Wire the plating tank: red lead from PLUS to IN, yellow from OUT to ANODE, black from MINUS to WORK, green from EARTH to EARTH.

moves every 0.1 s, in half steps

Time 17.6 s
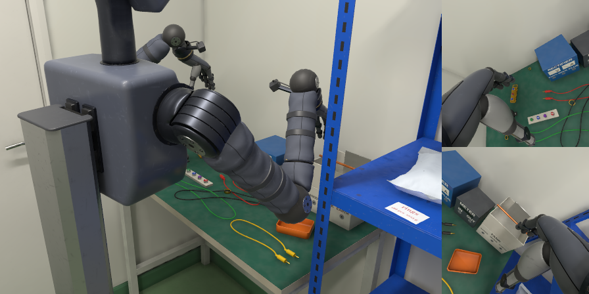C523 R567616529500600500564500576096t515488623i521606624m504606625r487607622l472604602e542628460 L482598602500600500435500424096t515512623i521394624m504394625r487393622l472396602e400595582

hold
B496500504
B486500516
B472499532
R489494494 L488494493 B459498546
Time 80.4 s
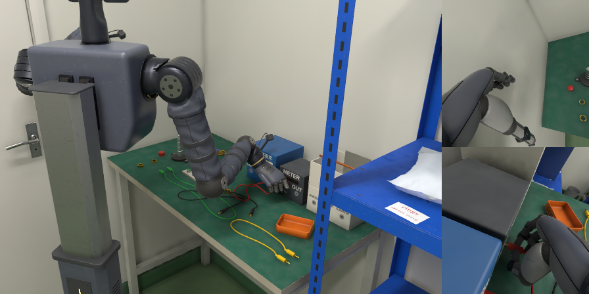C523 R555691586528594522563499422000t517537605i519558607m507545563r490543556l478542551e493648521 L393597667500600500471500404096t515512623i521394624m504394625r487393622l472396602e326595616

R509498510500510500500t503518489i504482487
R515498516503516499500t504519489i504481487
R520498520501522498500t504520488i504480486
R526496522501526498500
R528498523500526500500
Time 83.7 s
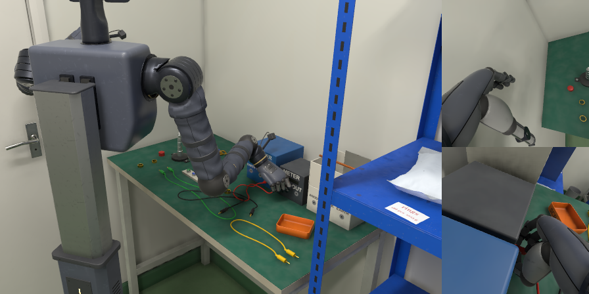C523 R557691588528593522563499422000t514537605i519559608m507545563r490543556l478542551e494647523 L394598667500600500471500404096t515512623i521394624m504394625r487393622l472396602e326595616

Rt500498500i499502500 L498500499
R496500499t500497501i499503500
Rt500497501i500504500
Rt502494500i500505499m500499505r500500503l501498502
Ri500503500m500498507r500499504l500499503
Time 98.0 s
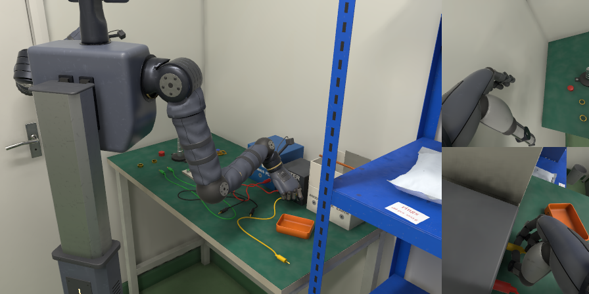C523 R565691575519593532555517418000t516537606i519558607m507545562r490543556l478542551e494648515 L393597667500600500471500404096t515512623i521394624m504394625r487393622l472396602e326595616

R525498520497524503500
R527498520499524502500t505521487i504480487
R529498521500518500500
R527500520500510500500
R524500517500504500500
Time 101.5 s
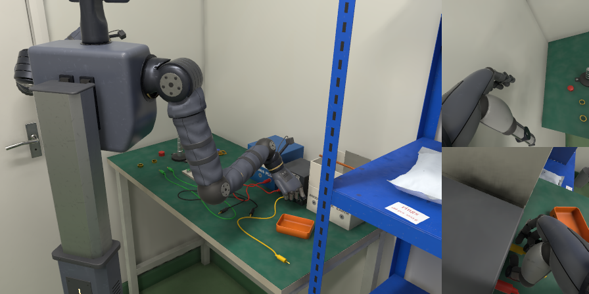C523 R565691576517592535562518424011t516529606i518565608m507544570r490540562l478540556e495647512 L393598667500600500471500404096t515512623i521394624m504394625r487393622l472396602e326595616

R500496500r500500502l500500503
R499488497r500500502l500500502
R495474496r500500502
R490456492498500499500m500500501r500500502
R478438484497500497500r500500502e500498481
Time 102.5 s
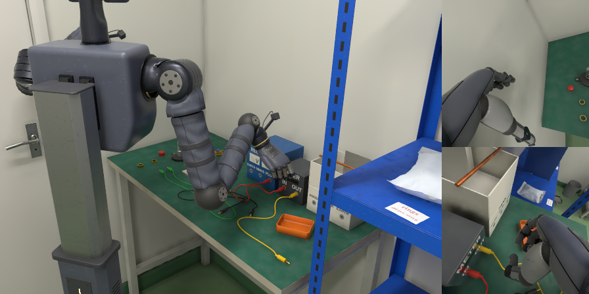C523 R552663565522593530563510423011t518529606i518565608m507544574r490540566l478539559e493647504 L393597667500600500471500404096t515512623i521394624m504394625r487393622l472396602e326595616

R485474488e489504502
Re492502504
hold
hold
hold
R497504486498506499500i500499500
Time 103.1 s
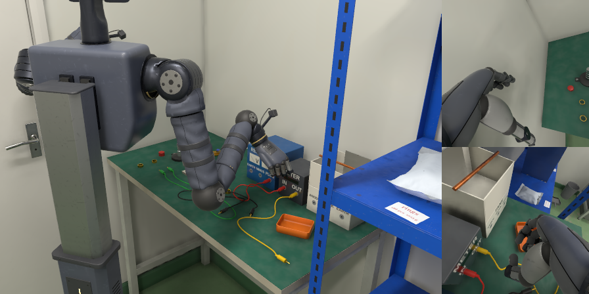C523 R551661564522593529563509423011t518529606i518565608m507544574r490540566l478539559e491647504 L393598667500600500471500404096t515512623i521394624m504394625r487393622l472396602e326595616

R493508466498516499500
R486514440497530501500
R481520417497544501500
R481524406496550501500e427510501
R481526404496554501500e417510519
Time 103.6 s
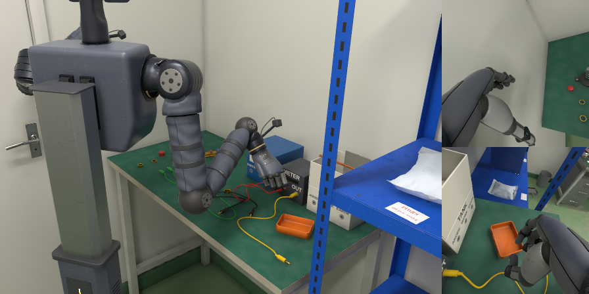C523 R548665546530594519536507407010t518529606i518564608m507544574r490540566l478539559e479649501 L393597667500600500471500404096t515512623i521394624m504394625r487393622l472396602e326595616

R484528409496554501500e427506531
R486528414495554502500e444504537
R487530419497556503500e459502543
R489530424497556503500e470502547
R490532433495554502500e482500555
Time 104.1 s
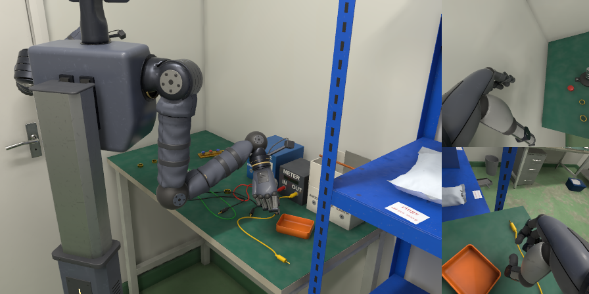C523 R544673521532595499484505401010t518529606i518564608m507544574r490540566l478539559e464650511 L393598667500600500471500404096t515512623i521394624m504394625r487393622l472396602e326595616

R489534441497554503500e494500559
R489536449497554503500e504500561
R487536455497554503500e515498559
R488534457499552504500e523496553
R491532461499548504500e528496546
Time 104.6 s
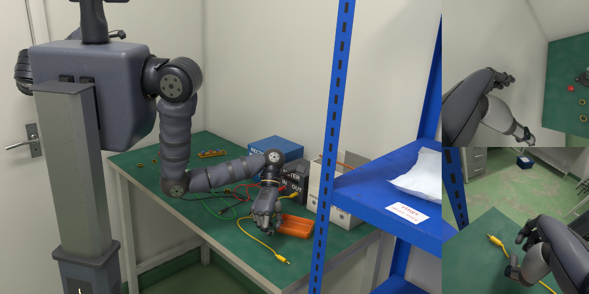C523 R540683506524595482437501422010t518529606i518564608m507544574r490540566l478539559e466649527 L393598667500600500471500404096t515512623i521394624m504394625r487393622l472396602e326595616

R494524470499536504500e527496531
R496514482499522502500e517496517
R497506490500510500500e508498507
hold
hold
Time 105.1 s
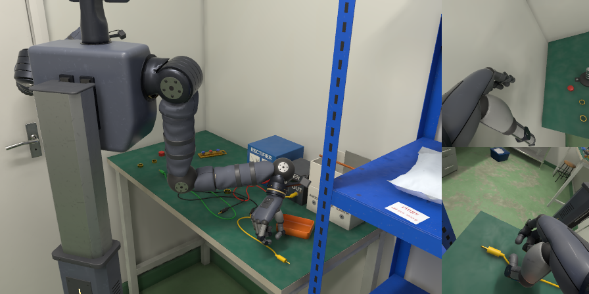C523 R539687501519596478424500436010t518529606i518564608m507544574r490540566l478539559e470649531 L393598667500600500471500404096t515512623i521394624m504394625r487393622l472396602e326595616

R500500500500500500500
hold
R506506496
R512512490e512504479
R522524480500498500500e520508456
R528534474500496500500e524508445
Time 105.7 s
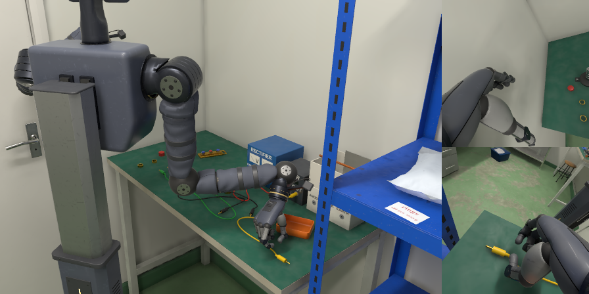C523 R541690499519596478424500435010t518529606i518564608m507544574r490540566l478539559e472650527 L393598667500600500471500404096t515512623i521394624m504394625r487393622l472396602e326595616

R523536478e519504452
R512534490e513502464
R503530497e505500481
R500524500
R500516500
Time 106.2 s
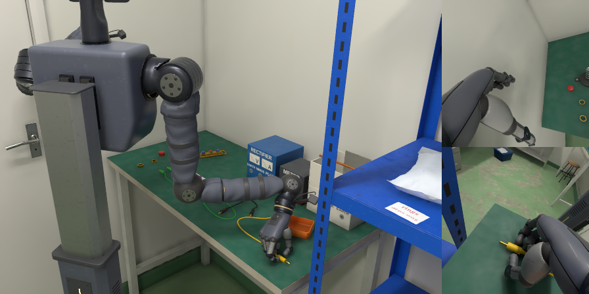C523 R545699496519596478425500434010t518529606i518564608m507544574r490540566l478539559e476650519 L393597667500600500471500404096t515512623i521394624m504394625r487393622l472396602e326595616

R500508500
R500504500
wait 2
Ri500501500
R500502500t500504501i500496500
hold
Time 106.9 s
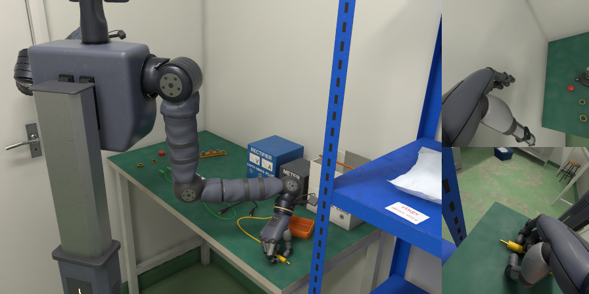C523 R545699496519596478425500434008t518530606i518563608m507544574r490540566l478539559e476650519 L393598667500600500471500404096t515512623i521394624m504394625r487393622l472396602e326595616

Rt500504500i501495500
Rt500503500i501495500
Ri501495500
Ri499500500
Rt500503497i500496497m500500499r500500499l501500499
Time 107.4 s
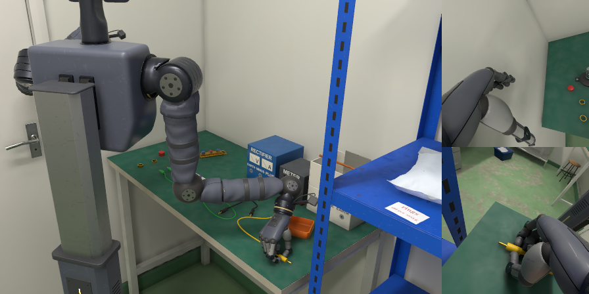C523 R545699496519596478425500434003t518533606i518558608m507544574r490540566l478539559e476650519 L393598667500600500471500404096t515512623i521394624m504394625r487393622l472396602e326595616

Rt501509495i502491494m500500497r500500497l501500497
Rt501513493i503486492
R500496500t501508496i502491496m500500497r500500497l501500497
R500490500t500505498i500495498m500500497r500500497
R500484500i501495498m500500497l500500498
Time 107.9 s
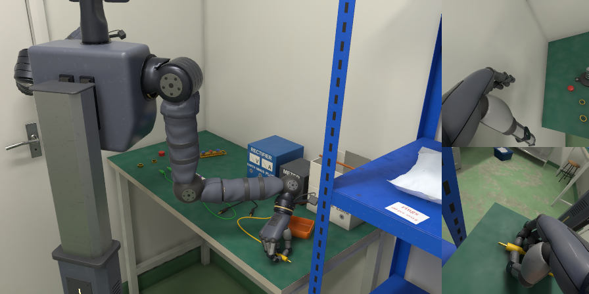C523 R545698496519596478425500434001t518534606i519557607m507544569r490540561l479539555e476650519 L393598667500600500471500404096t515512623i521394624m504394625r487393622l472396602e326595616

R500472500m500500497r500500497l500500498
R500440500i501494497m500500497l500500498e499498532
R502408501m500500497r500501497l500501498e505494576
R499394502t501506497i501493497m500500497l500501498e514486598
R499392502497500501500t501508496i502492496m500500497e524478594
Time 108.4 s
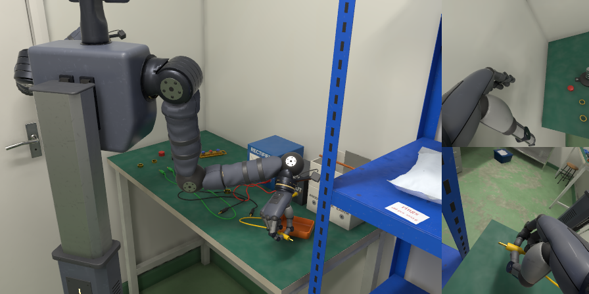C523 R545677496519596479425501434001t518534606i519557607m507544565r490540558l479540552e477649532 L393598667500600500471500404096t515512623i521394624m504394625r487393622l472396602e326595616

R500396500t501509495i502490495m500501498r500501499l500501499e530474581
R499404497t501511495i502489494e535474568
R499428497t502512494i502488493m500501499r499501499l500501499e530480547
R501454498t502514493i502487492r499501499e522486527
R503476499t502514492e512492513
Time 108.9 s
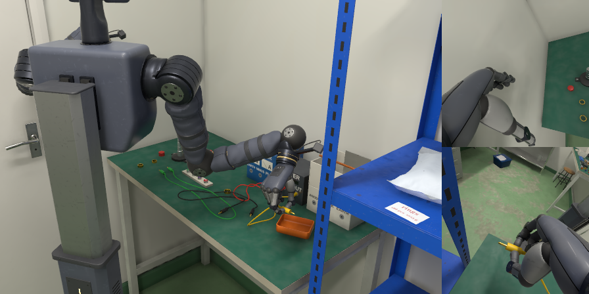C523 R545657496519596478425500434001t518535606i519556607m507545563r490542556l478542551e484643548 L393597667500600500471500404096t515512623i521394624m504394625r487393622l472396602e326595616

Rr500502499
R500500500t501512494i502489494
Rt501507496i502493496
R499500502t501505497i501495497
R503500510500494500500
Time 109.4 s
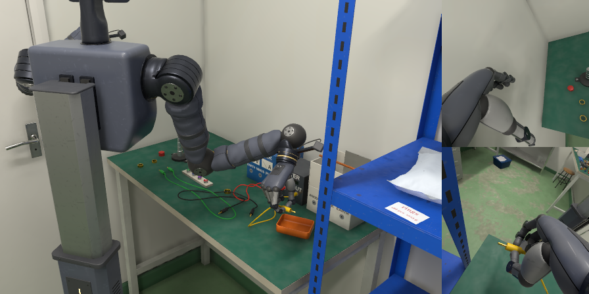C523 R545657497519596478425500434001t518535606i519557607m507545563r490543556l478542551e485643548 L393597667500600500471500404096t515512623i521394624m504394625r487393622l472396602e326595616

R507500522501484498500i500494497
R513500541501472496500e468510488
R520500558502460494500e460518469
R521504567504454495500t500506497i501493496e460518462
R521506571506450496500t501508496i502492495e466516460
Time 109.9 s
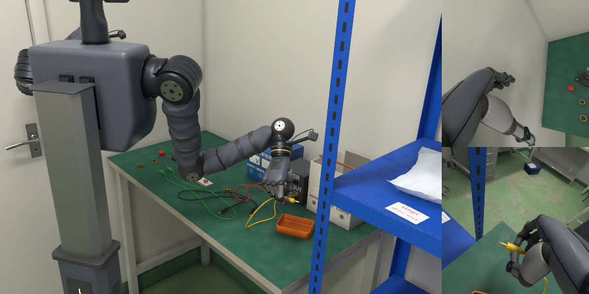C523 R550658511529595488451503413001t518535606i519557607m507545563r490543556l478542551e477645544 L393598667500600500471500404096t515512623i521394624m504394625r487393622l472396602e326595616

R523510572506450496500t501509496i502490495e472516454
R525512573506450496500t501511495i502489494e483516447
R525514573506448496500t501512494i501488493e493514442
R524518570506448496500t502514493i502487492e501512437
R525524566507450498500t502514492e511510434
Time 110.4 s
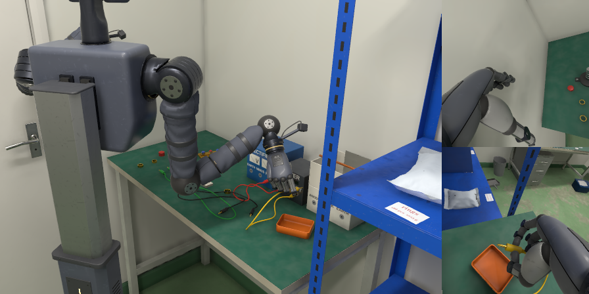C523 R556662532533594507498508400001t517535606i520556607m507545563r490543556l478542551e473649529 L393598667500600500471500404096t515512623i521394624m504394625r487393622l472396602e326595616

R524530564507450498500t503516492i500486492e515508435
R525540556507448498500e510504438
R522552546509450499500e502502441
R519558530509456499500e494500447
R515558516506462500500e501498439
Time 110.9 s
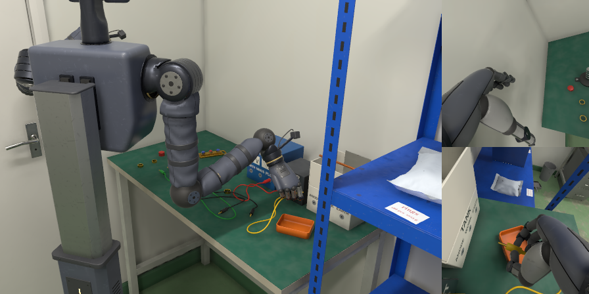C523 R561675546526593526541514410001t518535606i519556608m507545563r490543556l478542551e474650513 L393598667500600500471500404096t515512623i521394624m504394625r487393622l472396602e326595616

R512558507504466499500e516492421
R514556503504468499500e527486414
R517546506504474499500e536484430
R518534509504482501500e538486452
R516518510502490501500e534490472
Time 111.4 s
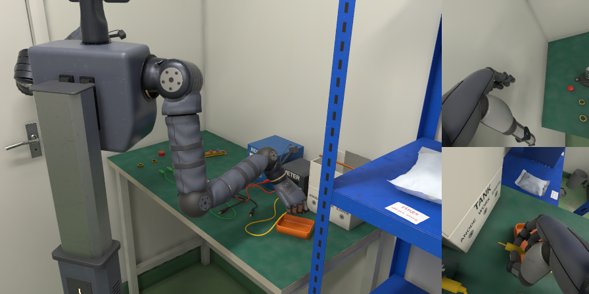C523 R564688548518592534561517423001t518535606i519556608m507545563r490543556l478542551e482647495 L393597667500600500471500404096t515512623i521394624m504394625r487393622l472396602e326595616

R510504508t502513493i503487493e524492485
R506498502t502512494i502488494
Rt501507496i501492496
Rt501507497i501493496
hold
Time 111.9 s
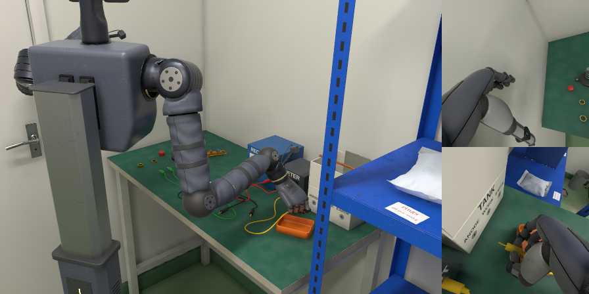C523 R565688549518592535562517423001t518534606i519556608m507545563r490543556l478542551e485646493 L393598667500600500471500404096t515512623i521394624m504394625r487393622l472396602e326595616

hold
R504504506
R511508510500504500500
R519512518500508500500
R526516522500508500500
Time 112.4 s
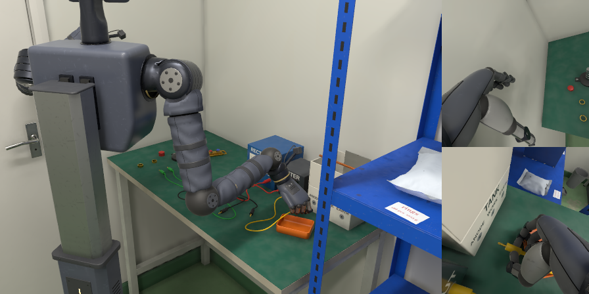C523 R568690552519592534559517421002t518534607i519556608m507545563r490543556l478542551e487647497 L393597667500600500471500404096t515512623i521394624m504394625r487393622l472396602e326595616

R528514523500506500500
R525508520500504500500
R517502512
R510500508
hold
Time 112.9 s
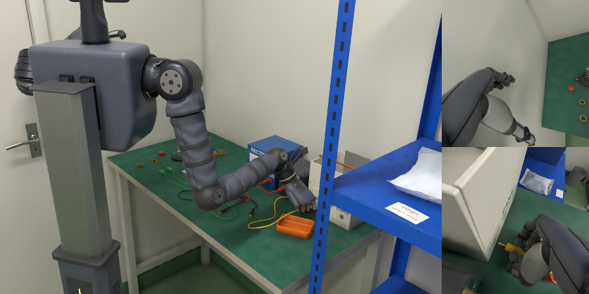C523 R574692556520592533557517420002t518534607i519556608m507545563r490543556l478542551e491647503 L393598667500600500471500404096t515512623i521394624m504394625r487393622l472396602e326595616

hold
hold
R503498499499498502500
R506498500499496502500
R509498505
R508500507
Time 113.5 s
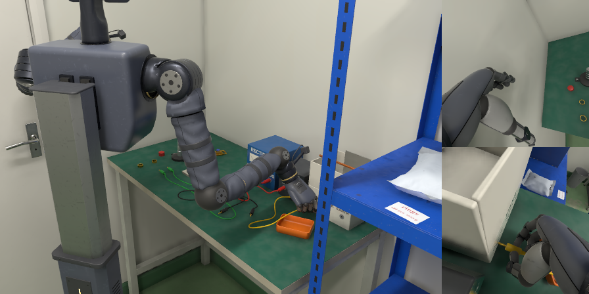C523 R575691556518592534558517421002t518534607i519556608m507545563r490543556l478542551e493647504 L393597667500600500471500404096t515512623i521394624m504394625r487393622l472396602e326595616

R508500507
R508500507
hold
Rt502509495i501492495
Rt503511495i502490495
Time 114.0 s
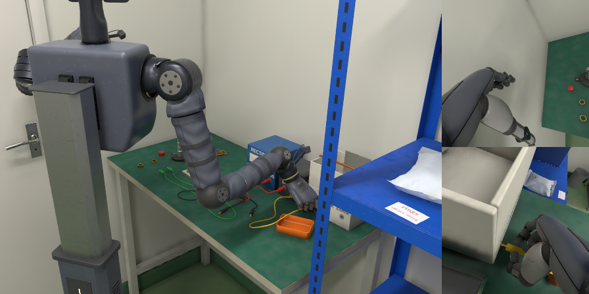C523 R576691557518592533558517421001t517534606i519556608m507545563r490543556l478542551e494647505 L393597667500600500471500404096t515512623i521394624m504394625r487393622l472396602e326595616

Rt503512494i502489494
Rt503516491i503486491
R503498503500496500500t504522486i504480486
R505496504501494498500
R512496509501502498500t504522486
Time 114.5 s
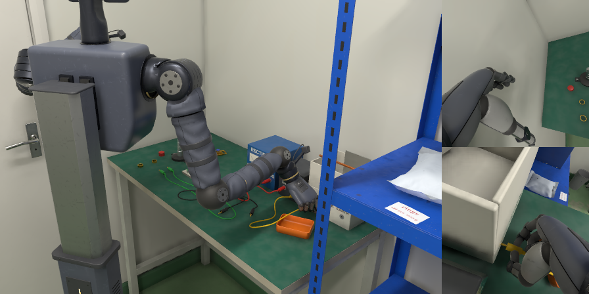C523 R576691557518592534560517422001t518535606i519556608m507545563r490543556l478542551e494647504 L393597667500600500471500404096t515512623i521394624m504394625r487393622l472396602e326595616

R517496512500512500500
R519496518499520502500
R521496518497524501500e524496545
R525496520497524501500
R529498521499520502500t505522486i504479485
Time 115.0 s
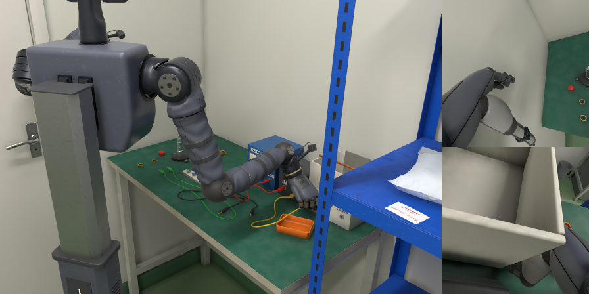C523 R579691560522594528543516411000t514536606i519556608m507545563r490543556l478542551e498646513 L393597667500600500471500404096t515512623i521394624m504394625r487393622l472396602e326595616

R526500518499514502500
R526500518500510500500
hold
L509502503
hold
hold
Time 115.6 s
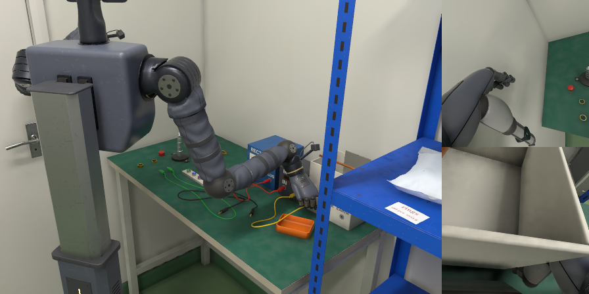C523 R580691560523594526537516409000t510537604i519556608m507545563r490543556l478542551e499646518 L392597667500600500471500404096t515512623i521394624m504394625r487393622l472396602e326595616

R514500509501490498500
R509500503503480497500
R504500499503478497500
R499498497503478497500
R496500494503474497500
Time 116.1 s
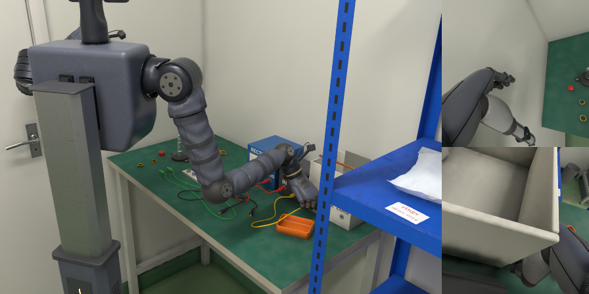C523 R579691560520593532553517417000t513536605i519556608m507545563r490543556l478542551e497646511 L393598667500600500471500404096t515512623i521394624m504394625r487393622l472396602e326595616

R494500494503472497500
R492500493503482497500
R491500495
R494500494 L498500499
R497500497
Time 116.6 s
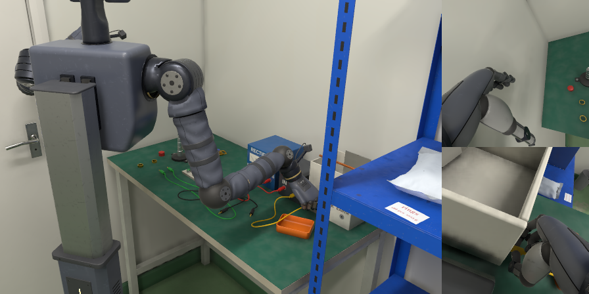C523 R579691560518592536562518423000t515536606i519557608m507545563r490543556l478542551e495646505 L394598667500600500471500404096t515512623i521394624m504394625r487393622l472396602e326595616

hold
Rt503521486i504478484
hold
R497500497
Rt502516490i503483488
Rt501506497i501493497
Rt500499500i500501500
R495500496t501498500i500502500
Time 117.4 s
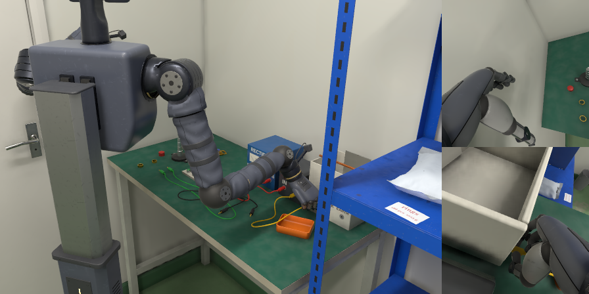C523 R579691559518592536562518423001t515535606i519557609m507545563r490543556l478542551e496646505 L394598667500600500471500404096t515512623i521394624m504394625r487393622l472396602e326595616

Rt500497499i500503499
Rt500496500i500503499
Rt501493501i499508499m500499505r500498504l500498504
Rt502496501i499505500m500498507l500499503
Rt502499500i499503500m500498507r500498507l501498506
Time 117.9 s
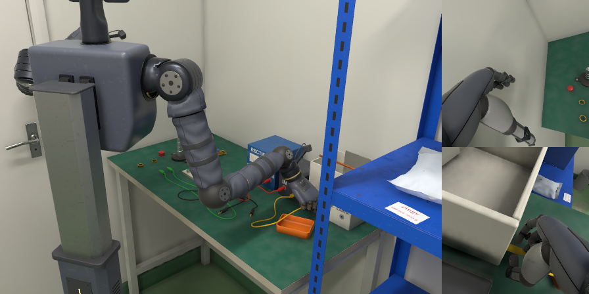C523 R578691559518592536562518423012t516528607i518565608m507544567r490542559l478540553e495646505 L394598667500600500471500404096t515512623i521394624m504394625r487393622l472396602e326595616

Rm499500506r500500504
Rm499500505r500500504l500500503
R498492499l500500502
R499482497r500500502
R494464494498500499500e506496489
